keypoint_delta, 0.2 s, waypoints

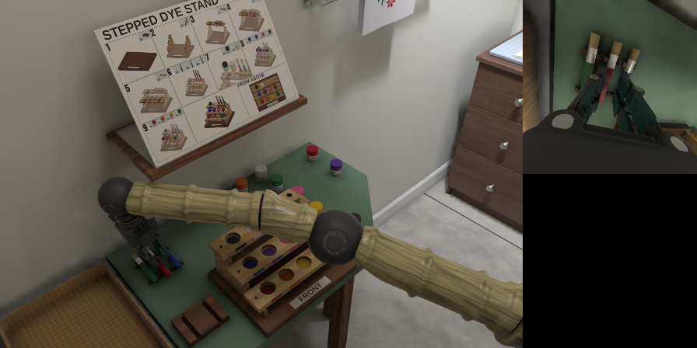R -312 926 830, 15 98 14, 74 -21 64, 22. Base. Camera 976, -3 63 77, 100 4 0

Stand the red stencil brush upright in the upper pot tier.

R500503500 B500500500
